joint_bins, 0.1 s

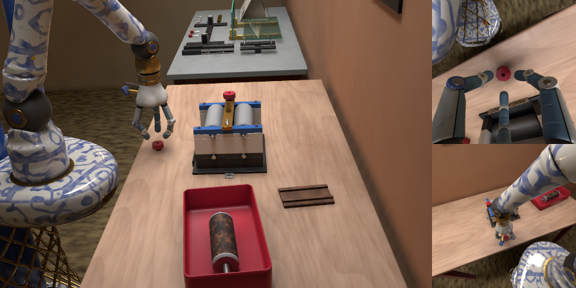R joints -15 12 42 132 -13 40 12, 253 259 55, 1 0 -100, 59 81 0, 43, tips 0 -30 146, 26 14 147, -26 15 146. Torso joints 467. Base. Camera 934 -811 627, -38 81 -44, 92 39 -6

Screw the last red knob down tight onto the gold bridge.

128 129 127 128 126 127 129 78 128 128 128 128 128 128 128 128 128 128 128 128 128
